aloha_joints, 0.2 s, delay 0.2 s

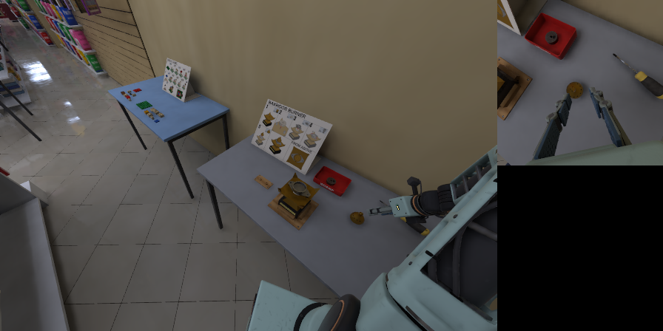R joints 26 36 -10 114 57 29 75, 501 -210 121, 36 14 -92, 37 -93 0, 44. Torso joints 412. Base. Camera -4 162 749, 66 23 -72, 34 -94 0
[0.456, 0.623, -0.168, 1.983, 0.993, 0.512, 1.301, 0.32, 0.412, 0.000, 0.000, 0.000]

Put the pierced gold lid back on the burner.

[0.435, 0.589, -0.150, 2.048, 1.037, 0.463, 1.317, 0.32, 0.412, 0.000, 0.000, 0.000]
